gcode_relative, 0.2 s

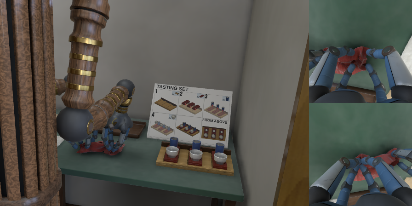R 393 -203 39, 0 17 -99, 70 70 12, 0, tips 0 -9 178, 13 4 179, -4 10 178, -13 0 181. L 394 -62 40, 0 -17 -98, -71 69 -12, 56, tips 0 38 179, 38 0 179, 0 -38 179, -38 0 179. Base. Camera -776 -558 617, 95 14 -28, 17 -98 6

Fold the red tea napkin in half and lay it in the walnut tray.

T2 G91 G1 X0.8 Y-0.4 Z-0.5 A0.0 B0.0 C0.0 S56.4
